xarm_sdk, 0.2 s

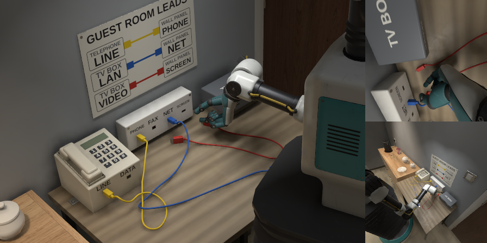R 533 -367 67, 88 30 -37, -31 -23 -92, 8, tips 15 30 124, 15 63 125, 7 44 74, -10 40 66, -22 39 59. Base. Camera -204 886 1070, 44 -69 -57, -86 -50 -7
arm.set_servo_cartesian([533.0, -366.8, 67.3, -112.0, -6.4, -68.4])
arm.set_gripper_position(73)
arm.move_thumb(15.3, 30.3, 124.2)
arm.move_index(15.3, 63.3, 125.2)
arm.move_middle(6.6, 43.7, 74.4)
arm.move_ring(-10.1, 40.4, 65.9)
arm.move_little(-21.5, 39.2, 59.0)
base.move(0.0, 0.0, 0.0)

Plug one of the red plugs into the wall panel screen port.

arm.set_servo_cartesian([529.8, -362.4, 74.6, -117.5, -18.6, -62.1])
arm.set_gripper_position(76)
arm.move_thumb(15.2, 30.3, 124.2)
arm.move_index(15.1, 64.1, 125.2)
arm.move_middle(6.6, 43.6, 74.4)
arm.move_ring(-10.1, 40.0, 66.6)
arm.move_little(-21.4, 39.3, 59.5)
